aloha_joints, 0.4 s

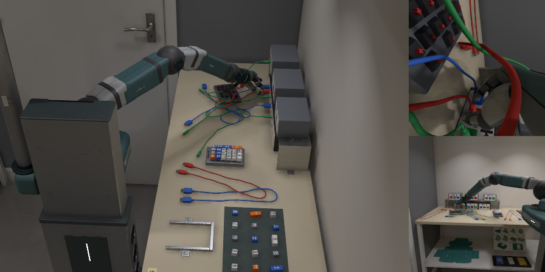R joints 42 73 53 -4 -52, 663 -567 35, 4 -67 -74, 99 -5 10, 14, tips 15 27 125, 15 68 125, 6 43 74. Torso joints 665. Base. Camera -1203 -419 1184, 80 4 -60, 5 -100 0
[0.734, 1.271, 0.917, -0.061, -0.900, 0.14, 0.015, 0.027, 0.125, 0.015, 0.068, 0.125, 0.006, 0.043, 0.074, 0.665, 0.000, 0.000, 0.000]

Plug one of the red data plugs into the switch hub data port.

[0.726, 1.242, 0.978, -0.092, -0.899, 0.14, 0.015, 0.027, 0.125, 0.015, 0.066, 0.126, 0.006, 0.043, 0.075, 0.665, 0.000, 0.000, 0.000]
